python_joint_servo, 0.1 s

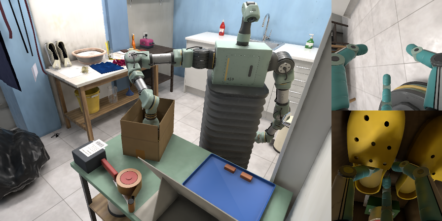R joints 94 82 -126 118 -127 73 -48, 321 -441 813, 0 0 -100, -36 -93 0, 25, tips 0 -21 145, 16 10 146, -19 11 147. L joints -11 23 -107 32 -83 36 57, -312 292 454, -78 -12 -61, 19 89 -42, 80, tips 0 48 147, 41 -24 146, -42 -24 146. Torso joints 377. Base. Camera 1233 -235 1544, -86 -12 -50, -15 99 1
right.servo_j([1.635, 1.428, -2.195, 2.066, -2.208, 1.267, -0.845])
right.gripper.move(0.025)
right.move_thumb(0.000, -0.021, 0.145)
right.move_index(0.016, 0.010, 0.146)
right.move_middle(-0.019, 0.011, 0.147)
left.servo_j([-0.198, 0.395, -1.874, 0.555, -1.445, 0.636, 1.003])
left.gripper.move(0.080)
left.move_thumb(0.000, 0.048, 0.147)
left.move_index(0.041, -0.024, 0.146)
left.move_middle(-0.042, -0.024, 0.146)
torso.move(0.377)
base.move(0.000, 0.000, 0.000)

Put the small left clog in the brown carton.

right.servo_j([1.717, 1.473, -2.153, 2.115, -2.202, 1.410, -0.920])
right.gripper.move(0.029)
right.move_thumb(0.000, -0.027, 0.147)
right.move_index(0.017, 0.010, 0.147)
right.move_middle(-0.018, 0.010, 0.146)
left.servo_j([-0.198, 0.396, -1.874, 0.557, -1.445, 0.634, 1.005])
left.move_middle(-0.042, -0.024, 0.147)
